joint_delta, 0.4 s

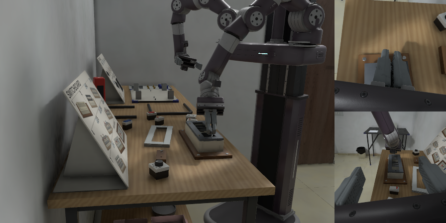R joints 72 50 37 102 -132 -80 161, 255 -260 262, 50 87 -7, 86 -47 21, 94. L joints -25 51 70 32 98 -48 142, 532 148 92, 50 57 -65, 74 -67 -2, 8. Torso joints 832. Base. Camera 1261 798 398, -61 -75 -25, -78 63 2

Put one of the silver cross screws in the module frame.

L500521492490498500503492 B500500500
